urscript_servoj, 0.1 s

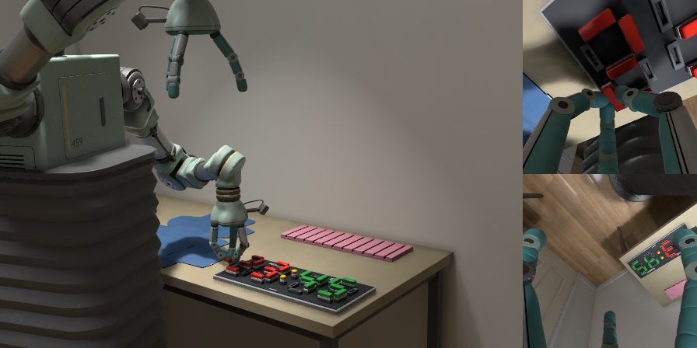R joints 119 23 -78 103 -106 133 129, 383 -65 506, 0 0 -100, 0 100 0, 142, tips 0 -82 147, 71 41 147, -71 41 147. L joints -7 48 -12 135 96 -135 -111, 262 325 49, 0 0 -100, 93 -37 0, 5, tips 0 14 145, 4 -7 144, -6 -7 143. Torso joints 456. Base. Camera 898 -1109 590, -35 91 -21, 94 35 -3
servoj([2.0793, 0.3931, -1.3585, 1.7923, -1.8567, 2.3173, 2.2456]) # right
rq_move(0) # right
set_thumb([0.000, -0.082, 0.147]) # right
set_index([0.071, 0.041, 0.147]) # right
set_middle([-0.071, 0.041, 0.147]) # right
servoj([-0.1294, 0.8336, -0.2014, 2.3553, 1.6820, -2.3516, -1.9434]) # left
rq_move(246) # left
set_thumb([0.000, 0.014, 0.145]) # left
set_index([0.004, -0.007, 0.144]) # left
set_middle([-0.006, -0.007, 0.143]) # left
set_torso([0.456])
set_base([0.000, 0.000, 0.0000])

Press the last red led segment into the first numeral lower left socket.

servoj([-0.1422, 0.8074, -0.1975, 2.3375, 1.6442, -2.3442, -1.9760]) # left
rq_move(178) # left
set_thumb([0.000, -0.021, 0.117]) # left
set_index([-0.031, 0.018, 0.102]) # left
set_middle([0.029, 0.017, 0.104]) # left
set_base([0.000, 0.000, -0.0004])
